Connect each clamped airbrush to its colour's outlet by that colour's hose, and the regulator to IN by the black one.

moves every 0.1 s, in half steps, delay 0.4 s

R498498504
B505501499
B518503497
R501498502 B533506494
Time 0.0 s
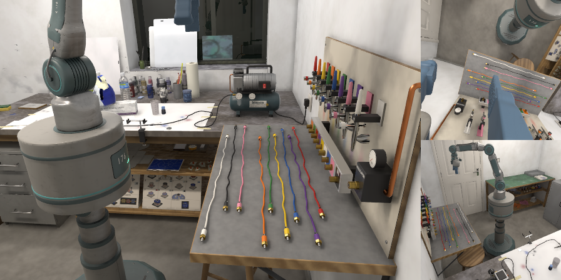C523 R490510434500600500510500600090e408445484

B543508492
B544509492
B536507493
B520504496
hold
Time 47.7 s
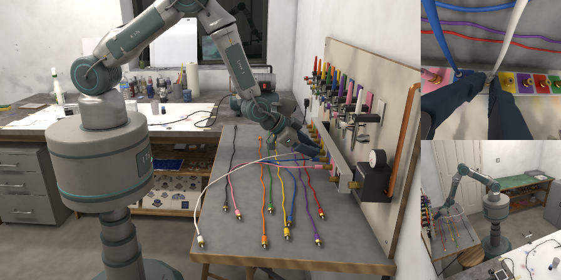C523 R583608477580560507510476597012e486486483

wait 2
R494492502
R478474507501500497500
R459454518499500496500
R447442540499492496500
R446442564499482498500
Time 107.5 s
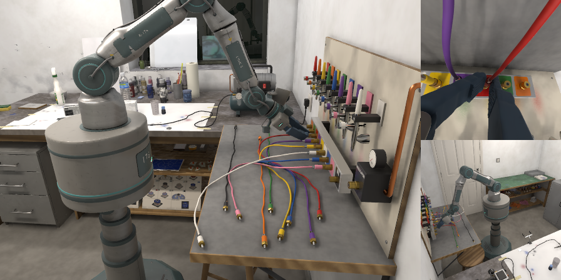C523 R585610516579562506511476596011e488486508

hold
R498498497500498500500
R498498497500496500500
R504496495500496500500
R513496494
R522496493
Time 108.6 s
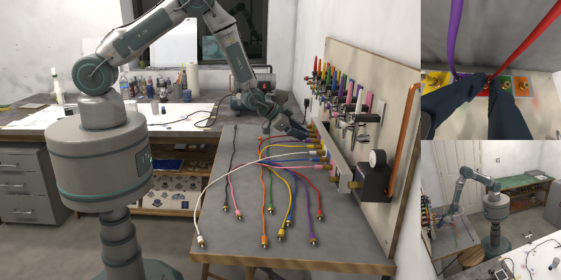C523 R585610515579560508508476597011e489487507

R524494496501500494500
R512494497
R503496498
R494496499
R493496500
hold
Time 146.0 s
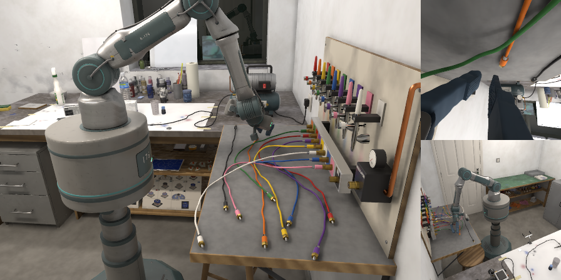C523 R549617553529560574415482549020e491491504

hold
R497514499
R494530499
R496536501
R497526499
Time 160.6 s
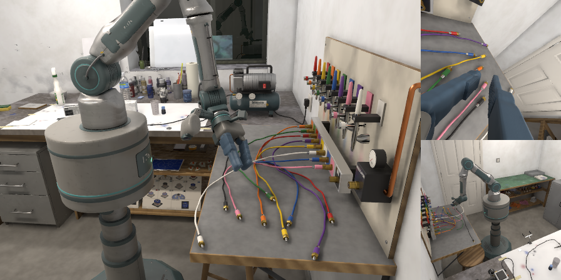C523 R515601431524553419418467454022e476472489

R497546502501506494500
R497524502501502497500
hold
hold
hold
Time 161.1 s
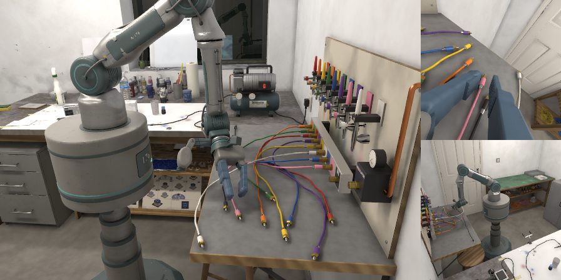C523 R511617424514552416404486475022e487488481

hold
hold
R501498502
R502498503
hold
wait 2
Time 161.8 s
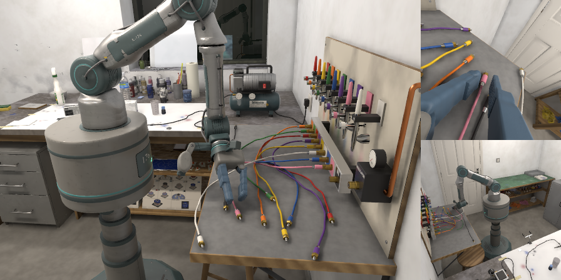C523 R510619424514552416404487476022e489491481

R501506483503498501500
R506514465507496503500
R507518460507496503500
R507518467504496502500
R503520483503498501500
R499520496501500502488
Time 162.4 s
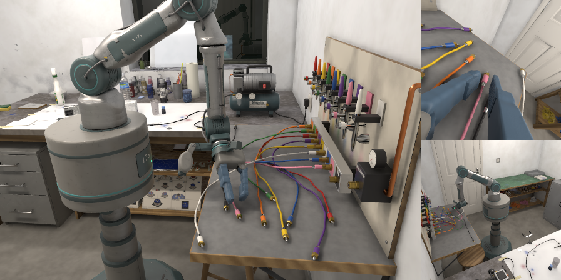C523 R511620423514553416404487475022e489491480

R499512503498500508500
R498508501497500514500
R497508502499500513500
R495508503499500506496
hold
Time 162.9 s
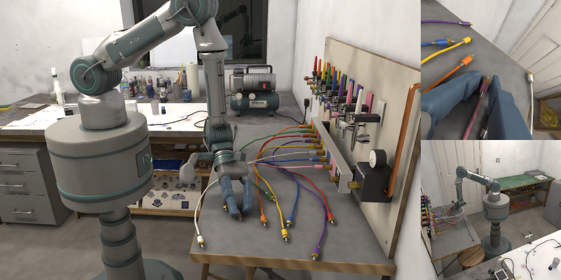C523 R513625416515557419405486472021e489494473

R494508502
hold
R494508502501500502500
R494502502
R497476502501496502500
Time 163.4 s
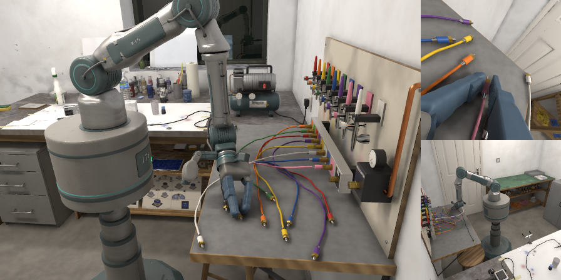C523 R513625416512555417406479473012e490496474

R501442504501492502500
R514398510498482501500
R527376516498470501500
R539368522497460502500
R548374529497456502500
R562386540497450502500
R572398548497444502500
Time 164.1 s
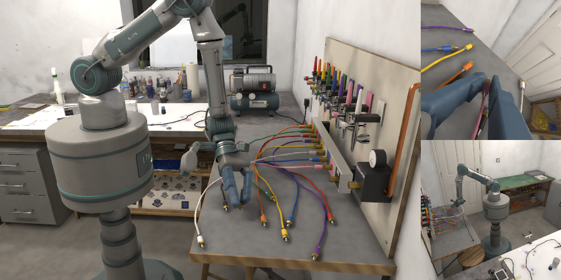C523 R515614417517556419408478466012e484485476

R578412556495442503500
R580424560496442501500
R584430562496440501500
R585432559496442501500
R591444548496450501500
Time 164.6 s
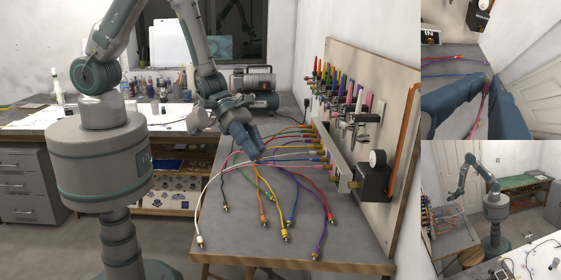C523 R529584425547555431430475433012e462461482

R599460533497460499500
R591480514500474500500
R572494500500488500500
R553498494501496497500
R538500496
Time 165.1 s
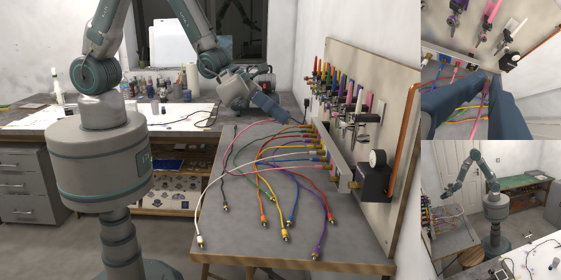C523 R551566440574553459471470409012e451454485

R521498498
R506498501500500500500
hold
R498498501
hold
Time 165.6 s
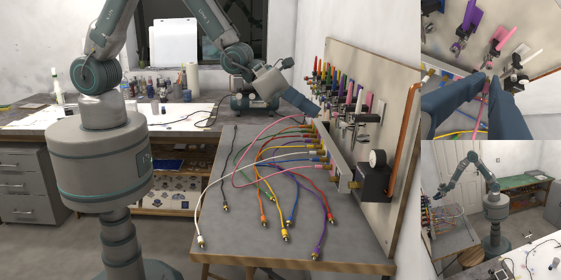C523 R569564441578553468483469406012e458458483

hold
hold
R499496503
R508496502500498500500
R517496501501496502500
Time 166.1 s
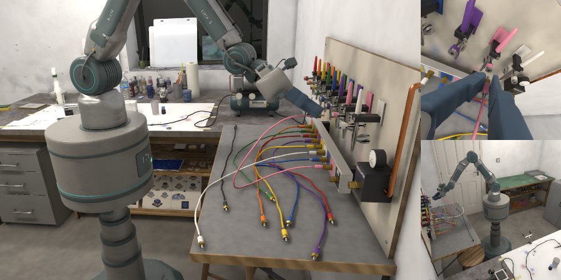C523 R570564441578553468483469406012e458459482

R516496499
R512496500500498500500
R510496501
R510496501
R510496501
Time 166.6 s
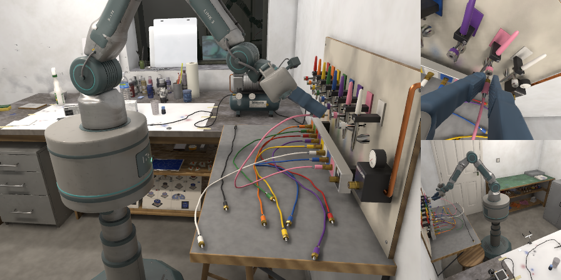C523 R573564441579554470484470406012e459460482

R512496500
R512496500
hold
hold
hold
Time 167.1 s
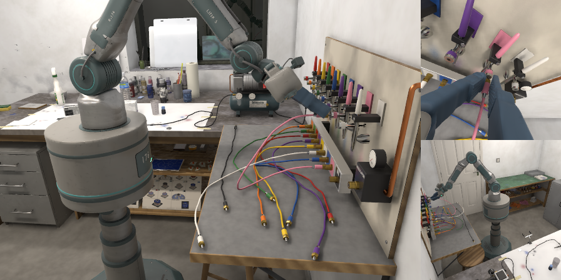C523 R574564440578555470485470406012e461461482

R503496501499500498516
R498496501
R497496499
hold
R493496497
hold
R496496498
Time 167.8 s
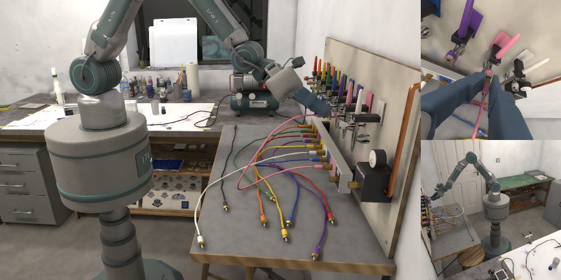C523 R575564440578554470485470406018e461461482

hold
hold
hold
R499496503486500500500
R501494504471500503500
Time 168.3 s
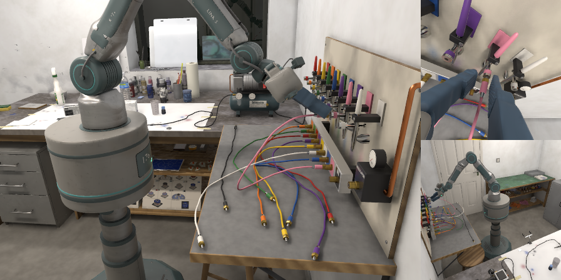C523 R575564439579554470485470406028e460461481

R500496507458500506500
R497496507452500507500
R495496503457502507500
R497496502467502505500
R498494501482500502500
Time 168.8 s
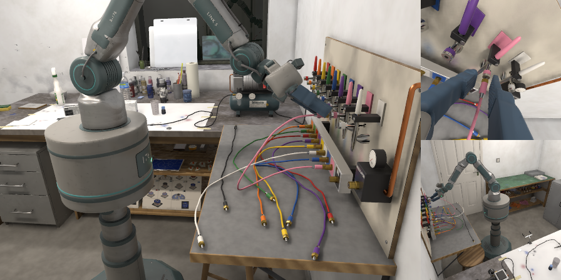C523 R575563440578550463486457411028e461461483

hold
hold
hold
R496498501508500497497
R494498502515502497500
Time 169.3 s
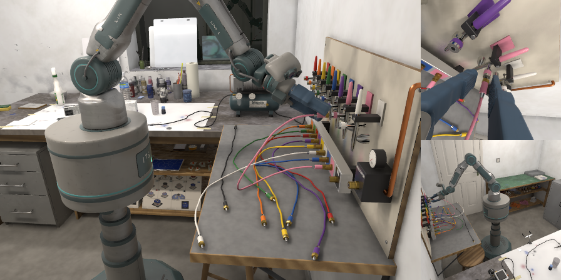C523 R575563440576541449488433427028e466463487

R490498499524504496500
R490496499529504497500
R488496500532504498500
R488496500533504495500
R490496499530504495500
R493498500525502498500
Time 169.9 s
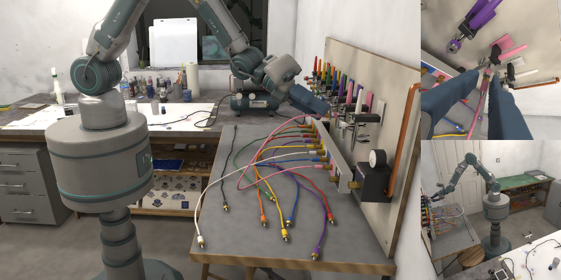C523 R574563440576545453485441421025e464462486

R497506499516500499500
R502514499509500499489
R504512502503496501500
R502504503500494500500
R498498504
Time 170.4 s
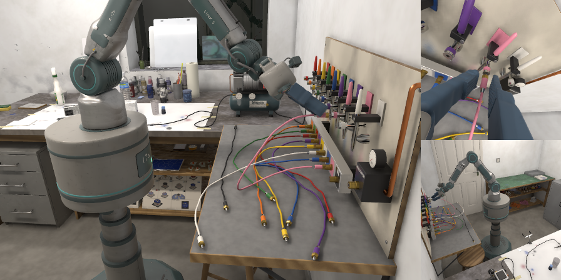C523 R572563440576554464481465408025e459459484

R497498502500498500500
hold
R497496502500500500493
R497496502500500500493
R497496502500500500493
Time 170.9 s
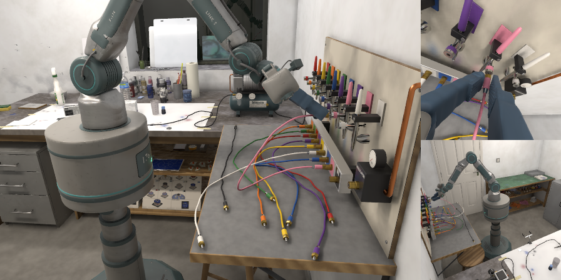C523 R573566440577555468484469406014e461460482

hold
hold
R498496504498498497500
R498498504498498494500
hold
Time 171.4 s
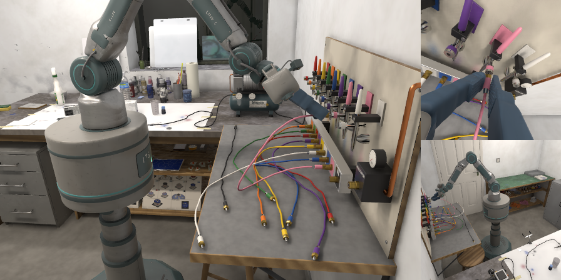C523 R573566440577555468484469406013e460460482

hold
hold
R498496504499500503500
R499496506502502506500
R507496503
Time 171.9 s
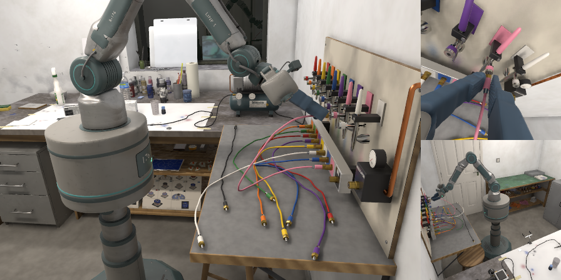C523 R573566440579553468484468407012e461461482

R516496502
R526494500
R538494499
R539494498
R538494496
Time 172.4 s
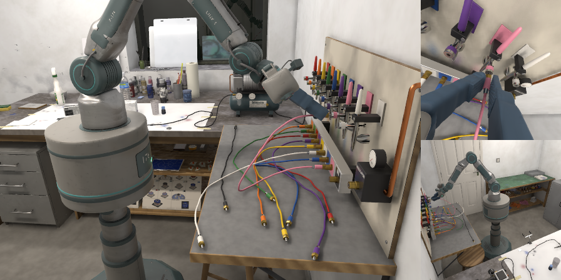C523 R573566440577556468483469406012e461461482

R537494495
R531494496
R521494498
R509494499
R498496501
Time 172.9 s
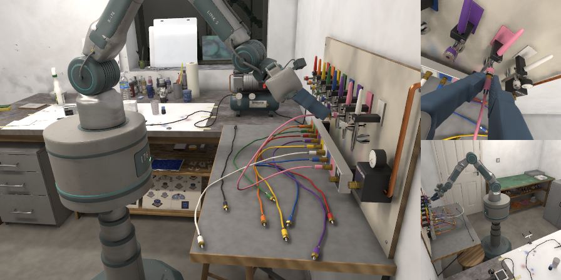C523 R575566440576557468484469406012e463462482

R489496502
R488496503
hold
hold
R494494502
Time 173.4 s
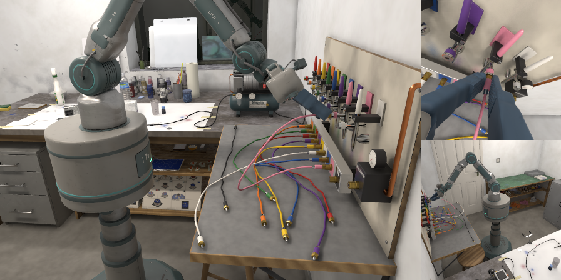C523 R575566440576556468484469406011e462461482

hold
hold
hold
R492494503500500500510
hold
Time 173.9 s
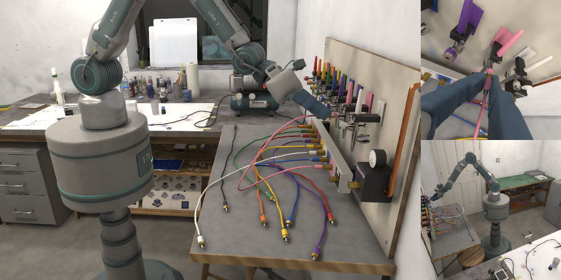C523 R575566440577555468484469406012e461461482

hold
hold
R496490501
R483468499500502500500
R459452496499508498500
R426452493501522497500
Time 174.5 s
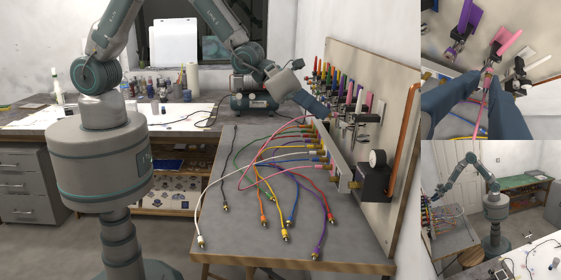C523 R574565440577555468484469406022e461461482

R407468487503538498500
R401484477506550498500
R404502467506556498500
R416516460505558497500
R428524452505560497500
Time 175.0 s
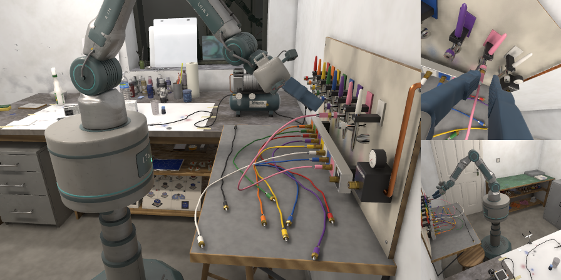C523 R566558439575555463477469408022e453455485

R435528449505560497500
R437526451502560496500
R436528454502560496500
R439532454504560495500
R443544456503560493500
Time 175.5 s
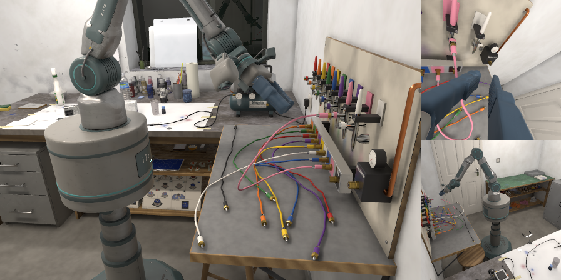C523 R544559430552555435436475427022e448452489

R450562464501560494500
R462590475499558496500
R474610486499554496500
R488626496499546496500
R502626503499538496500
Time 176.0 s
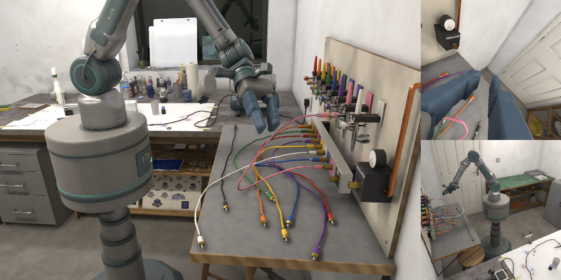C523 R528567418515556419407481469022e459458487

R517616508499532496500
R532596508499524496500
R545570506499516498500
R554548505500510500500
R563534504
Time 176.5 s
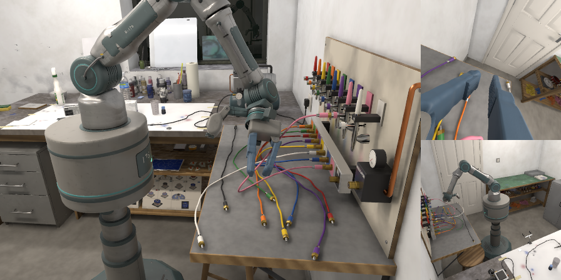C523 R523596414480556420402485514022e483482480

R564526503501502497500
R557520503
R544514502
R523508502500500500500
R506500501
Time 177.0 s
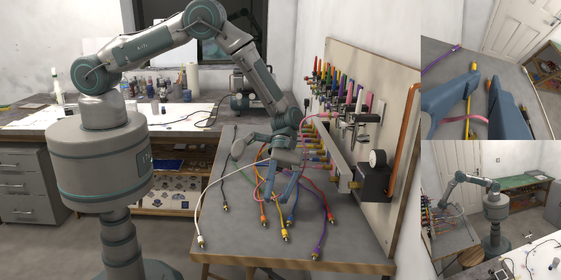C523 R536615415469556423405486528022e496505479

hold
hold
hold
R494500487500504500500
R490502473500508500500
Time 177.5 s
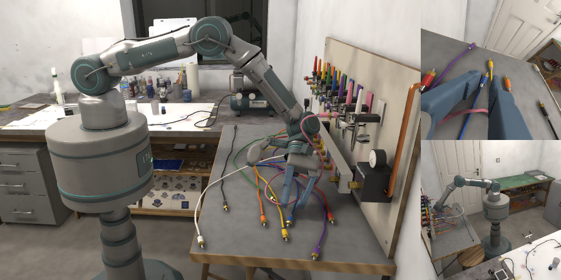C523 R545619416468557424405486530022e499515480

R490506466501510502500
R491510472499508503500
R495514484498506501500
R497516495
R502514499
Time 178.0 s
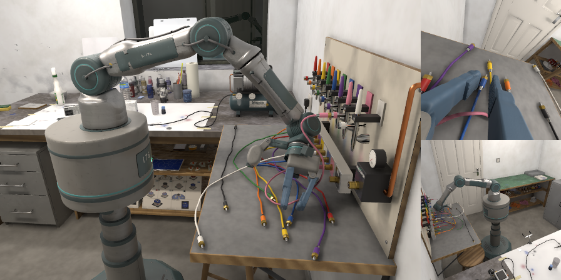C523 R544619413467557425406487532022e499516478

R508514497
R505514497
R502514499501500502488
R498506501504500507500
R497506502506500513500
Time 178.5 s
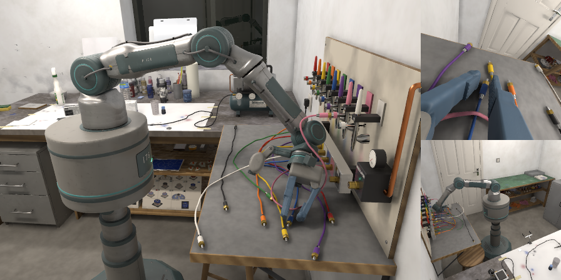C523 R544623409463556426408486536022e500522475

R497508502505500511500
R495506503502500506495
hold
hold
R482478505501496502500
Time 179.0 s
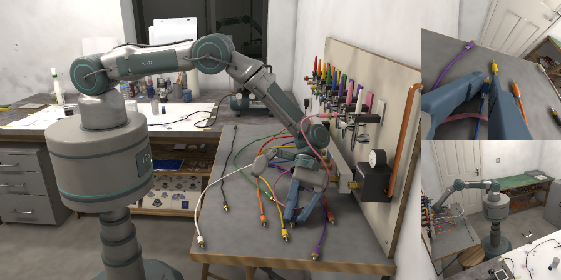C523 R545625408460556427409481536013e500527475

R465446509501490502500
R451410509501474504500
R442392514502460506500
R436384518503452508500
R434380520501448509500
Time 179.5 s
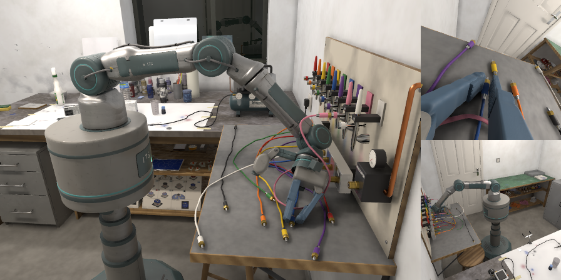C523 R544624409459556427409479535012e500526475

R435382526498446508500
R440386532497444509500
R451400549497444509500
R465416566497444509500
R484438589496444508500
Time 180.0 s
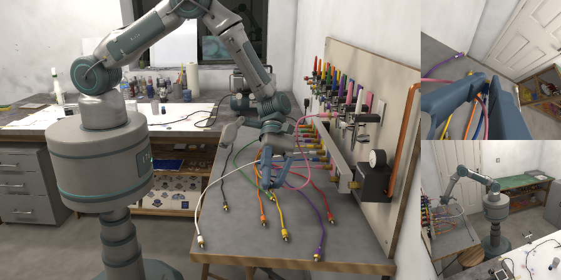C523 R530598412485555418403474500012e485486480

R499454608494442509500
R510466620494442509500
R515472629494442506500
R529474632495442503500
R544476632495442503500
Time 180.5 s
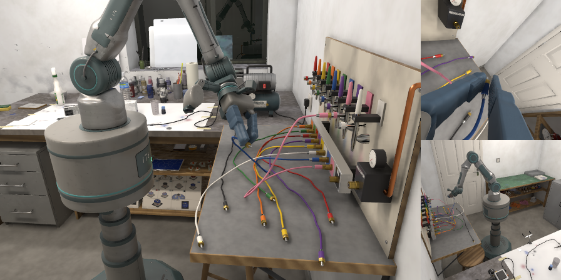C523 R520574426525553419418466453012e458457489

R567478621497448502500
R592480607498456501500
R614484586502468499500
R626486568503478498500
R631490546508482497500
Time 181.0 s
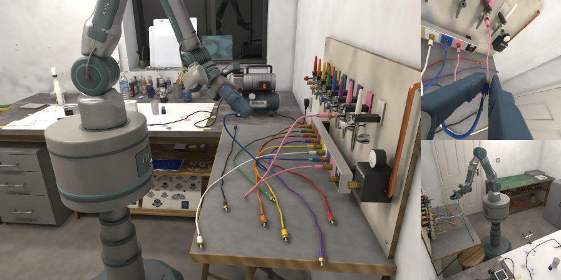C523 R526567459560551438454459421012e444449500

R627494529514484496500
R608498511516486495500
R584498497514490496500
R562498493
R547498491
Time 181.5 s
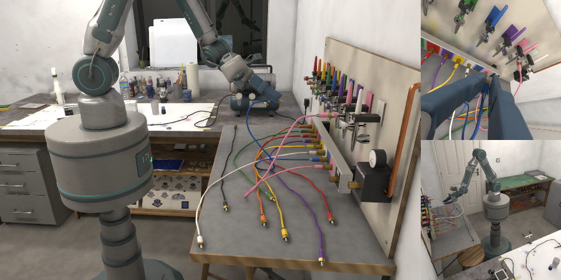C523 R554564480574551457477459412012e451453505

R530498495502500499500
hold
hold
R497496499
hold
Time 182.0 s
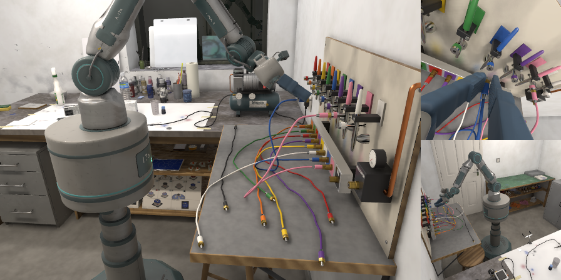C523 R574564481578553467483468407012e461458502

R503496498
R507494496500502500500
R509494496
R509496499
R509498499
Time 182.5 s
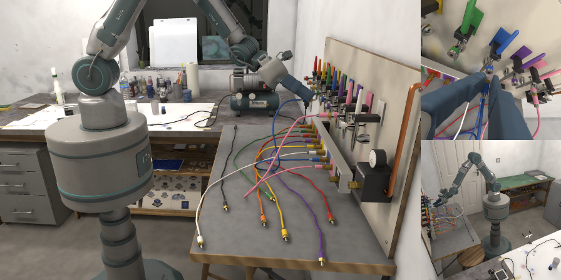C523 R576564480578553468483468407012e462459502

R509496496
R509496496
R511496498
hold
R508498497
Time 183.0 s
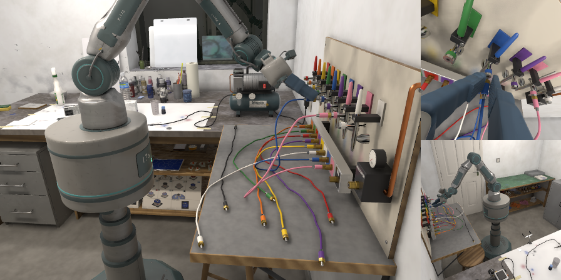C523 R579564480578554467482468407012e463460502

hold
hold
R502498499500500500517
R499496498
R496496498
R493496497
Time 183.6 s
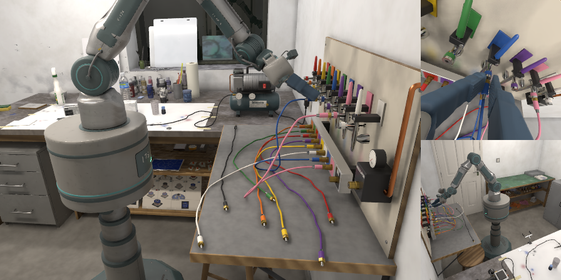C523 R580564480577554467482468407011e464460501

R492496496
R494496494
hold
hold
R497498499
